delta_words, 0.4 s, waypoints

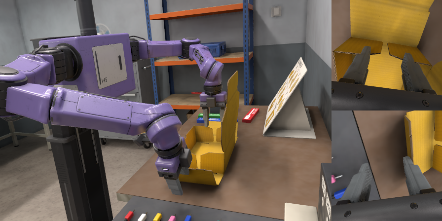R 3 383 658, 15 92 37, 35 -40 85, 55. L 159 357 1019, 1 100 -1, 92 -1 -38, 53. Base. Camera 443, -3 27 96, 100 9 0

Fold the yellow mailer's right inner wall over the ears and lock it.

R right 20 up 24 away 43 tipaway 10 tipright 4 open 1 L left 2 down 11 away 1 tipleft 1 open 2 B500500500
